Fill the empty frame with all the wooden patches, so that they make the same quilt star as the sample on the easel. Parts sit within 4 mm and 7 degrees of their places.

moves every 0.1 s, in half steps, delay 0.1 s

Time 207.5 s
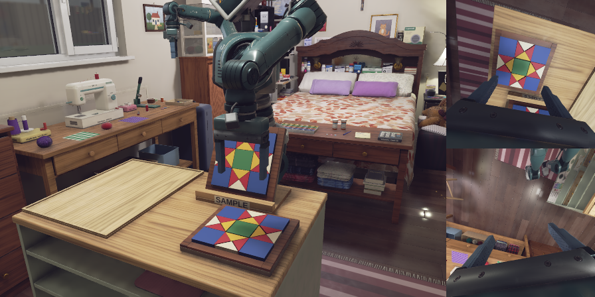C518 R439524685501600500505500400110e500481726 L507575430500600500411500546090e552492484

hold
hold
hold
hold
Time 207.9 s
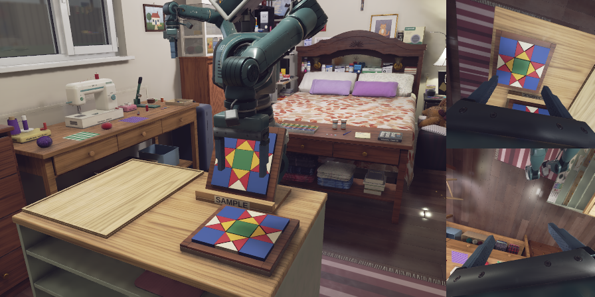C518 R439524684501600500505500400110e500481726 L507574430500600500411500546090e552492484

hold
hold
hold
hold
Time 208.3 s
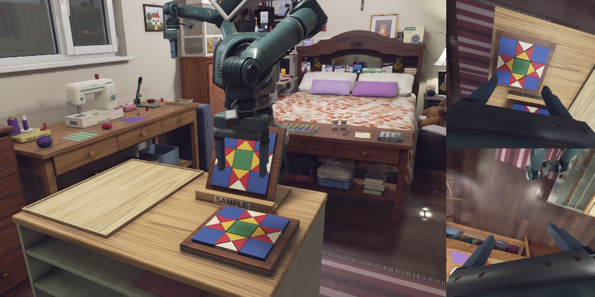C518 R439524685501600500505500400110e500481726 L507574430500600500411500546090e552492484

hold
hold
hold
hold
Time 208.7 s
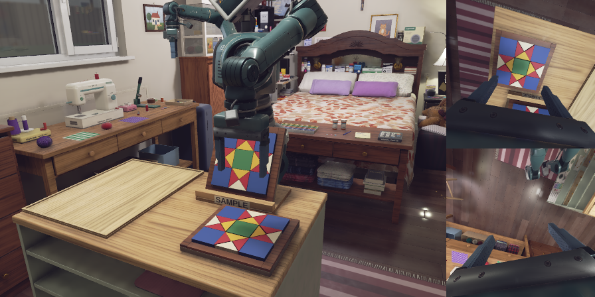C518 R439524684501600500505500400110e500481726 L507574430500600500411500546090e552492484

done
